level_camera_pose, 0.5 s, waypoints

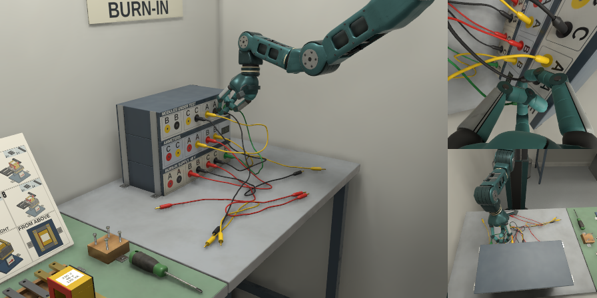R 0 382 1425, -55 81 22, -61 -56 56, 20, tips 0 30 106, 11 6 150, -11 6 150. Base. Camera 1441, 0 34 94, 100 1 0
R500596606445581522439444556020t500500500i500500500m500500500 B500500500

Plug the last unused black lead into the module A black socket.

R498596607445580522440443556018i479488485m521488485
